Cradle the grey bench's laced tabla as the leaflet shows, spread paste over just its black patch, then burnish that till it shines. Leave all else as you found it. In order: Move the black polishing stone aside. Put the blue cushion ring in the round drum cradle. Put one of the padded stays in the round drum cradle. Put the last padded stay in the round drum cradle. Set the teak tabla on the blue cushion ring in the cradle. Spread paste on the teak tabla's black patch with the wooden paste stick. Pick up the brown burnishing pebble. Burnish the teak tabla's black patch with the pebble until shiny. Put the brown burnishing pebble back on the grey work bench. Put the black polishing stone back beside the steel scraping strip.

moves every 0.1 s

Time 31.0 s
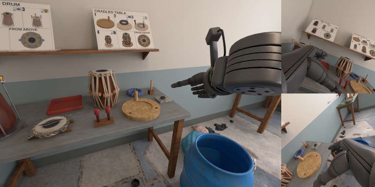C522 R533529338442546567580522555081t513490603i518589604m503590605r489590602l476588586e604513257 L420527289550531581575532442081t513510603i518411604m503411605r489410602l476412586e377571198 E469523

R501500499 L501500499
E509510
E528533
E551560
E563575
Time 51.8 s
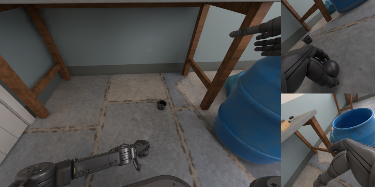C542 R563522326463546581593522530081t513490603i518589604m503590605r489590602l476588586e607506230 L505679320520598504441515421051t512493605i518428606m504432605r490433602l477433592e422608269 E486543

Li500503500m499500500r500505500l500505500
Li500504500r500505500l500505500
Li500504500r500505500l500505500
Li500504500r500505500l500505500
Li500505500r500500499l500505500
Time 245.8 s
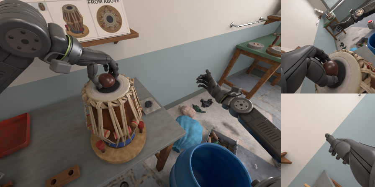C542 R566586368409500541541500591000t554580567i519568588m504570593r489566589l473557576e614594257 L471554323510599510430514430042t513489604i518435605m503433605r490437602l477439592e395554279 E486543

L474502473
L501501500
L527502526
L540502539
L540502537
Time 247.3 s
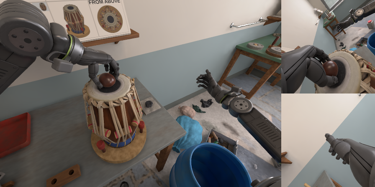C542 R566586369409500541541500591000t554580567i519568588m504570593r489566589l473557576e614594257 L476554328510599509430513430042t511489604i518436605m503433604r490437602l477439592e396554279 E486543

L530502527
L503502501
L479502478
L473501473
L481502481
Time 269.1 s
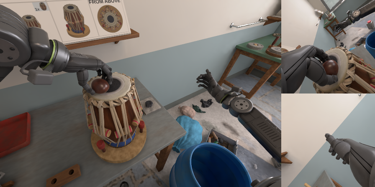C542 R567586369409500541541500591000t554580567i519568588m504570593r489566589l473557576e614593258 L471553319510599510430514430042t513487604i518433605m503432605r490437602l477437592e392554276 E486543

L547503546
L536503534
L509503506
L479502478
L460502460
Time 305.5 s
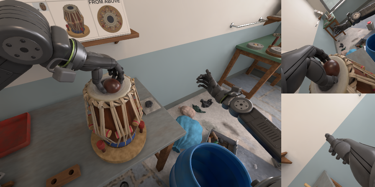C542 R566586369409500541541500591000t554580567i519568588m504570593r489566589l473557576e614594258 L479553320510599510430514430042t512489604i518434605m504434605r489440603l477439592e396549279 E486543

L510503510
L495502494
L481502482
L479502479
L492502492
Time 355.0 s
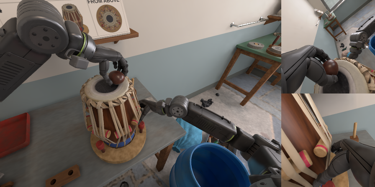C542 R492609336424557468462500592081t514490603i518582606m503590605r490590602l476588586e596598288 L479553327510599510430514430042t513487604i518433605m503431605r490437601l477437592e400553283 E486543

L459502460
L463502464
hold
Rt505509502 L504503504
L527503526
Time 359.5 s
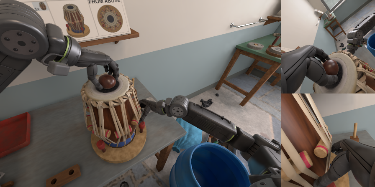C542 R492609336424557469462500592081t513490603i517582606m503590605r490590602l476588586e597598288 L474553324511599510430514430042t513487604i518433605m504432605r489437602l477437592e395554279 E486543

L527503524
L502503500
Rt503503501 L475502475
L461502462
L460502462
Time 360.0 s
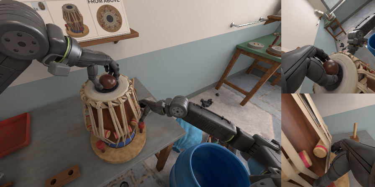C542 R492609336424557469462500592081t513490602i517580606m503590605r490590602l476588586e597598288 L472553322511599511430515430042t513486604i518433605m504431605r489437602l477437592e395555278 E486543

L472502472
Ri501498501 L500502499
Ri501497501 L525503523
L542503541
L545503543
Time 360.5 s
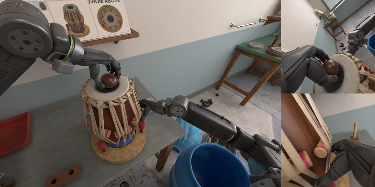C542 R492609336424557469462500592081t512491603i517581606m503590605r490590602l476588586e597598288 L477553327510599509430514430042t513487604i518433605m504432605r489437602l477437592e396554280 E486543

L522503520
L493503492
L467502468
L456502457
L463503464t500469490r501504500
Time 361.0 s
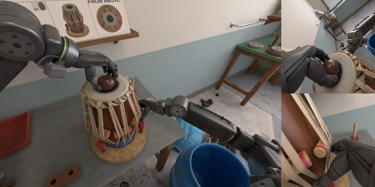C542 R492609336424557469462500592081t513491603i518580606m503590605r490590602l476588586e597598288 L471553321511599511430515430042t513486604i518432605m504431605r489437602l477437592e394555278 E486543

L480502480
L507502507
L529503528
L544503542
L545503543
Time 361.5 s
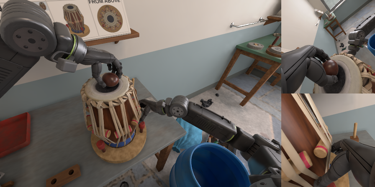C542 R492609336424557469462500592081t512491603i517580606m503590605r490590602l476588586e597598288 L478553328510599509430514430042t512487604i518433605m504432605r490437602l477437592e397554281 E486543

L518503516
L485503484
Ri500498500 L460502460t503467490i498518497r501505499
L452502453
Ri499499500 L466503467
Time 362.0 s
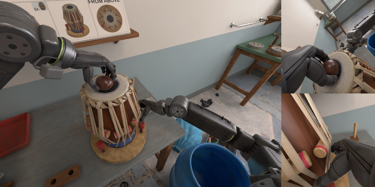C542 R492609336424557469462500592081t513491603i517580606m503590605r490590602l476588586e597598288 L470553320511599511430515430042t513487604i517433605m504431605r490437602l477437592e393555277 E486543

L487503487
Ri500498501 L511502511
L525503524
Ri500497501 L524503523
Ri500496501
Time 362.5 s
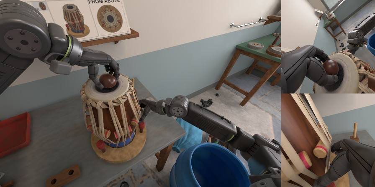C542 R492609336424557469462500592081t513491603i517581606m503590605r490590602l476588586e597598288 L475553325510599510430514430042t514487604i517433606m503432605r490438602l477437592e396554279 E486543

Ri500497500
hold
Ri501498500
Ri501497501
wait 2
Ri500497500
Ri500498500
hold
Ri500499500 Lt500467490r501503500
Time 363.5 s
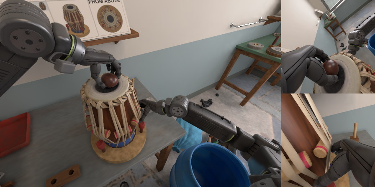C542 R492609336424557469462500592081t512491603i517580606m503590605r490590602l476588586e597598288 L475553325510599510430514430042t514487604i517433606m503432605r490438602l477437592e397554280 E486543

Ri500499500
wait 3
Ri500498501
hold
L495503495
L480503481
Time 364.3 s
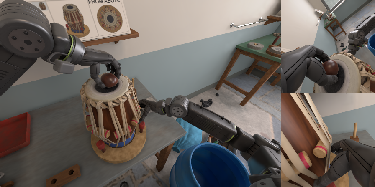C542 R492609336424557469462500592081t513491603i517581606m503590605r490590602l476588586e597598288 L475553325510599510430515430042t513487604i517433606m503432605r490437602l477437592e396554280 E486543

L470503471
L476503476499500501500
L494502494
Ri500499500 L519502519
Ri501499500 L536502535
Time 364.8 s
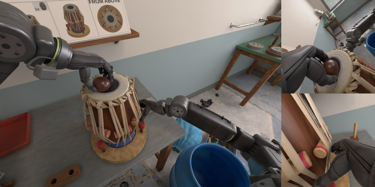C542 R492609336424557469462500592081t512491603i517581606m503590605r490590602l476588586e597598288 L472553322510599510430514430042t512487604i517433606m503432605r490437602l477437592e392554276 E486543

L542503540
Ri501500500 L532503530
L503503502
L475502475
L455502456
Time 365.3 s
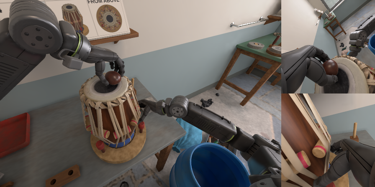C542 R492609336424557469462500592081t514491603i518581606m503590605r490590602l476588586e596598288 L478553328510599509430514430042t512487604i517433606m503431605r490437602l477437592e399553282 E486543

Ri500506499 L455503456
Ri500508498 L475503475
L501502500
Ri500503499 L526502525
Ri500503499 L538502537
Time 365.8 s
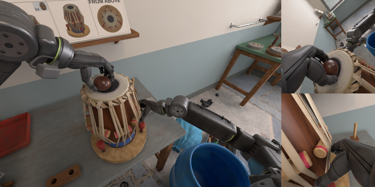C542 R492609336424557469462500592081t512492603i518587605m503590605r490590602l476588586e597598288 L471553321510599510430514430042t512487604i517433606m503432605r490437602l477437592e393554276 E486543

L539503537
Ri500504499 L526503524
L498503497
Ri500501500 L472502473
Ri500499500 L455502456
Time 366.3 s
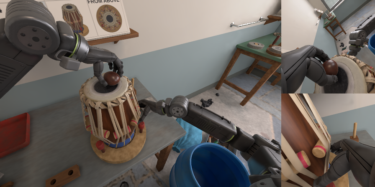C542 R492609336424557469462500592081t514491603i518590604m503590605r490590602l476588586e596598288 L475553325510599510430514430042t512486604i517432606m503431605r490436602l477437592e398553281 E486543

L456502457
L479502479
Ri500501500 L507502505
L530502529
L540503539
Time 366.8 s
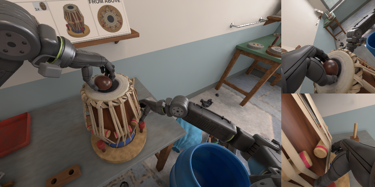C542 R492609336424557469462500592081t512492603i518590604m503590605r490590602l476588586e597598288 L471553322510599510430514430042t512487604i517433606m503432605r490437602l477437592e393554277 E486543

L537503535t503468490i500518496m500512497r500505499
hold
L494502493
L470502470
L454502455
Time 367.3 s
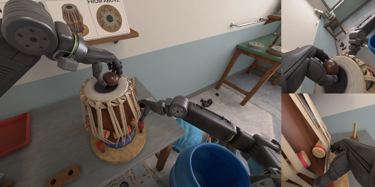C542 R492609336424557469462500592081t514491603i518589604m503590605r490590602l476588586e597598288 L474553325510599510430514430042t513487604i518433605m503432605r489437602l477437592e397553280 E486543

L457502457
L482502482
L511502511
L534502534
L542502540
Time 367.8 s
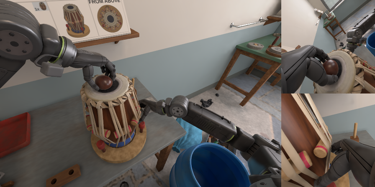C542 R492609336424557469462500592081t513492603i518589604m503590605r490590602l476588586e597598288 L473553324510599509430513430042t514487604i518433605m503432605r489438602l477437592e394554277 E486543

L535503532
L517503515
L490502489
L468502468t500468490r501504499
L453502455
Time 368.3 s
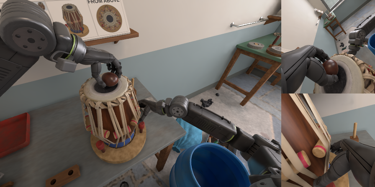C542 R492609336424557469462500592081t514491603i518589604m503590605r490590602l476588586e597598288 L474553324510599510430514430042t514486604i518433605m503432605r489437602l477437592e397554280 E486543

L457502458
L484502485
L516502515
L538502537
L544503542
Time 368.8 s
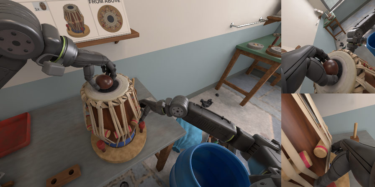C542 R492609336424557469462500592081t513491603i518589604m503590605r490590602l476588586e597598288 L474553325510599509430514430042t513487604i518433605m503432605r489437602l477437592e394554277 E486543

L533503530
L513502511
L487502486
L466502467
L453502454
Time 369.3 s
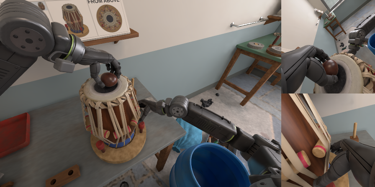C542 R492609336424557469462500592081t514491603i518589604m503590605r490590602l476588586e597598288 L475553326510599510430514430042t513487604i518433605m503432605r489437602l477437592e396554279 E486543

L458502458
L487502487
L519502518
L541502540
L545503543
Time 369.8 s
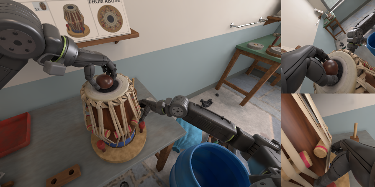C542 R492609336424557469462500592081t513491603i518590604m503590605r490590602l476588586e597598288 L474553325510599509430513430042t513487604i518433605m503432605r489437602l477437592e394554278 E486543

L531503529
L510503508
L484502484
L465502466
L453502454
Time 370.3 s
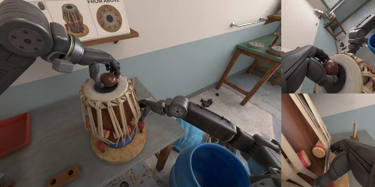C542 R492609336424557469462500592081t514491603i518590604m503590605r490590602l476588586e597598288 L472553324510599510430514430042t513487604i518433605m503432605r489437602l477437592e396554279 E486543

L459502459
L489501489
L521502520
L542503541
L545503543
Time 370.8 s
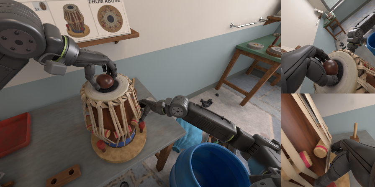C542 R492609336424557469462500592081t513491603i518590604m503590605r490590602l476588586e597598288 L474553326510599509430513430042t513487604i518433605m503432605r489437602l477437592e394554278 E486543

L530503528
L509502507
L483502482
L464502465
L454502455
